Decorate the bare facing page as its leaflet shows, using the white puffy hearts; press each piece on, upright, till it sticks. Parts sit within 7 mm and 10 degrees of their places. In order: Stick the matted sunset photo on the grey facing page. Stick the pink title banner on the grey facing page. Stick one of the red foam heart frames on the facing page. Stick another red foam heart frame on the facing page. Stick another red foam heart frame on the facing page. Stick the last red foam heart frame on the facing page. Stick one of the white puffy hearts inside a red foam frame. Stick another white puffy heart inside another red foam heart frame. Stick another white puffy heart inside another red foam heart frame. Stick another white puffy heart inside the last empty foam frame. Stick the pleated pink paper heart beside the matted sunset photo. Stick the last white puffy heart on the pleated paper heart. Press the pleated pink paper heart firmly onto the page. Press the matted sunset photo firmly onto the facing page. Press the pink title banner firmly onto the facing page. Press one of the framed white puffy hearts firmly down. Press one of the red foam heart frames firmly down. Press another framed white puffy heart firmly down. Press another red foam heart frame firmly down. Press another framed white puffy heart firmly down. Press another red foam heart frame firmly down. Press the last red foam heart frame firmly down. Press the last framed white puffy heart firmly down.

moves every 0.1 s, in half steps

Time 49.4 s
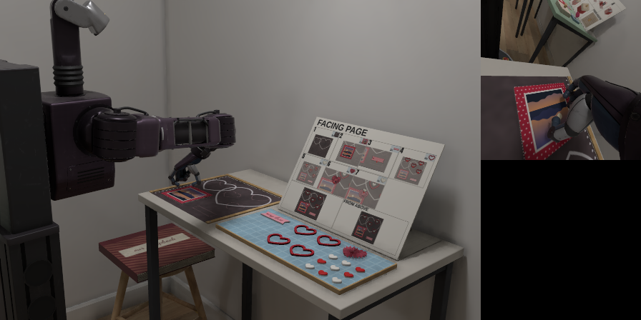C516 R454634638506600499402507518026t513513590i513566591m505537563r492534555l482533550e482574573

R501506501503536506500
R501508501502536504500
R500508500502536504500
R500508500503536506500
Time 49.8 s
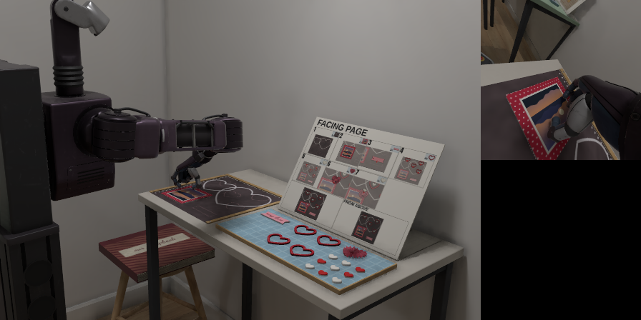C516 R454636639502600499411503546026t513513590i513566591m505537563r492534555l482533550e487575568

R500508500503534506500
R500512500501522501500
R499516499
R497514500
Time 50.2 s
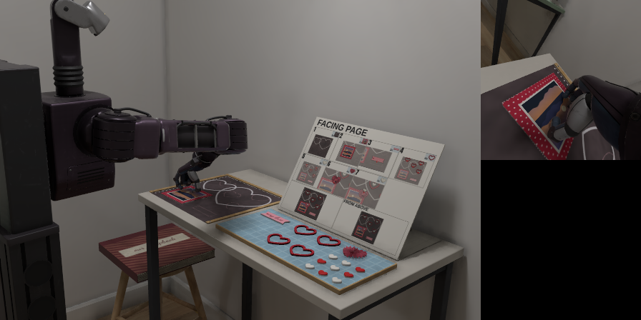C516 R455638639500600500420500560026t513513590i513566591m505537563r492534555l482533550e489575565

R497512500
R497510500
R499508499
R499506499
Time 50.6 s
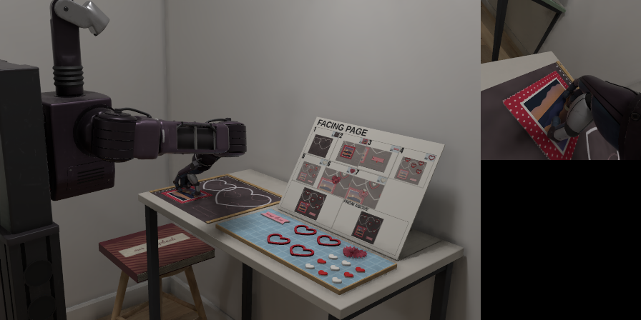C516 R454641639500600500420500560025t513513590i513566591m505537563r492534555l482533550e488577565

R499506499
Rt501500500i500500501
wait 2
R499500499t502500500
R500488497500502500500
R510460490500512500500t500500501i500500501e518458487
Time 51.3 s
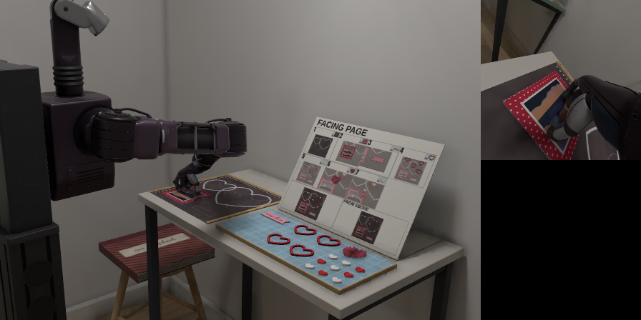C516 R455640638500600500420500560025t515513590i513566591m505537563r492534555l482533550e489576565

R521432481500524500500t499500500
R537434466500532500500
R550454456500534500500t499500500
R551474458500536500500
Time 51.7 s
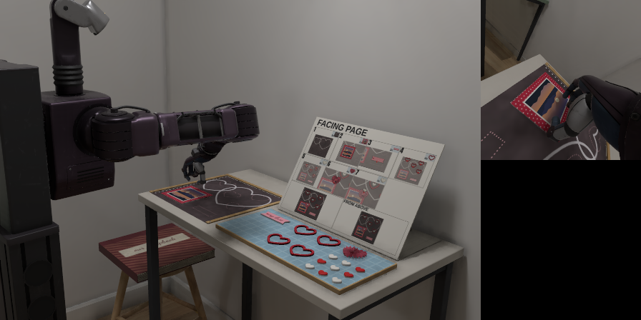C516 R461629634500600500432500573025t514513590i513566592m505537563r492534555l482533550e496564556

R543488463499536499500e521454454
R537494466499536499500e512450467
R536496468500536500500
R537496466500536500500e510464463
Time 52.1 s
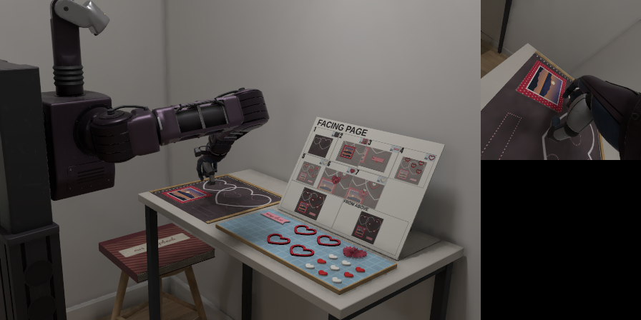C516 R471627625501600500456500590025t513513591i513566592m505537563r492534555l482533550e500554547

R539498465499534501500e513482460
R539498465499536501500e516496454
R540496466500536500500e517506450
R540496466500536500500e517512447
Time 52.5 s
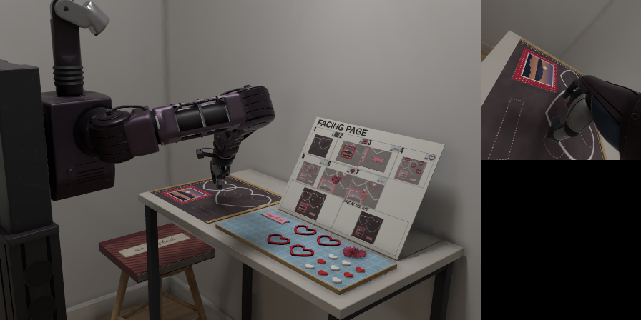C516 R480626617500600500480500598025t513513591i513566592m505537563r492534555l482533550e503552538

R542496465500536500500e513506452
R542498465499536499500e511510453
R544498465499536499500e509508456
R543498466500536500500
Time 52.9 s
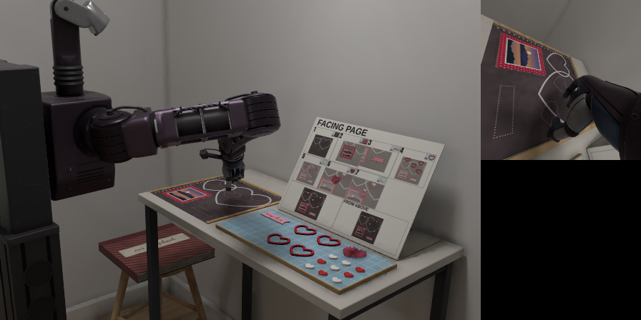C516 R489626610500600500506500600025t513513591i513566592m505537563r492534555l482533550e505554528

R542498465500536500500
R543498463500536500500
R543500463499536499500
R542498465499536499500
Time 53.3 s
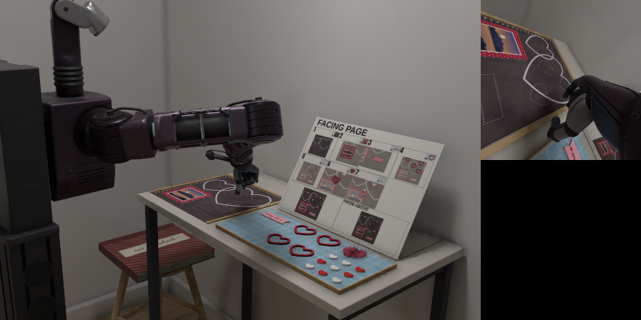C516 R498626603500600500529500596025t513513591i513566592m505537563r492534555l482533550e506556519

R540498466500536500500
R540500466500536500500
R542500465499536499500e499502475
R550504459499536499500e499502469
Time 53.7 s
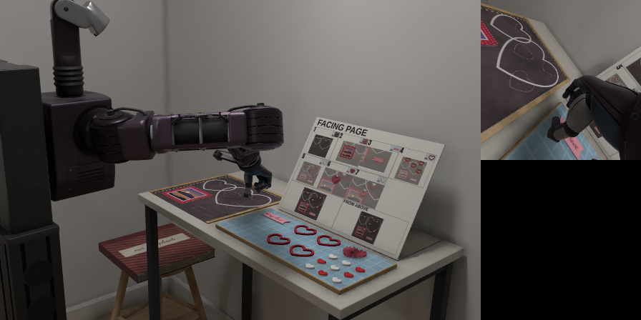C516 R507626596500600500553500585025t513513591i513566592m505537563r492534555l482533550e506558513

R558510453500534500500e498506465
R558522453500530500500
R551528458499526499500
R540526466499520499500
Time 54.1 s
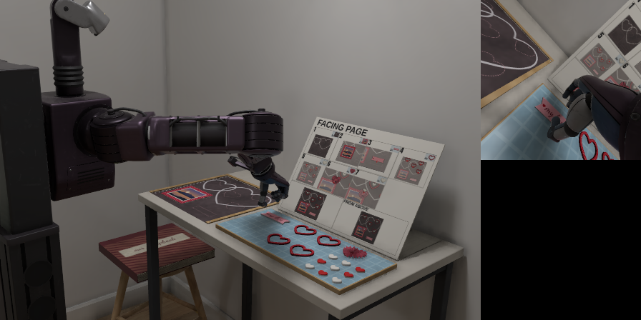C516 R520630586500600500573500569025t513513591i513566592m505537563r492534555l482533550e506560506

R529520475500514500500
R517510485501508499500
hold
hold
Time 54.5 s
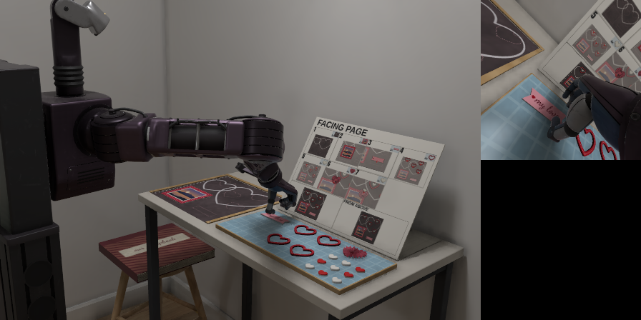C516 R524632582500600500577500564025t513513591i513566592m505537563r492534555l482533550e506562504

hold
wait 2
R497498503
hold
hold
